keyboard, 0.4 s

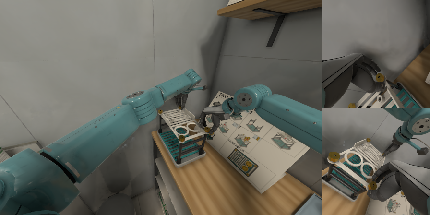R 210 320 382, -1 100 1, -34 -1 94, 32, tips 15 23 124, 24 70 125, 6 70 126. L 120 320 594, 0 100 0, 28 0 -96, 32, tips 15 -23 125, 24 -70 126, 7 -70 125. Base. Head 34 29. Camera 508, 0 49 87, 100 0 0

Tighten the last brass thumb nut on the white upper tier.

R> f3 x13 thumb 0 5 0 index 0 -8 0 middle 0 -9 0 L> f2 x27 thumb 0 -7 0 index 0 10 0 middle 0 8 0
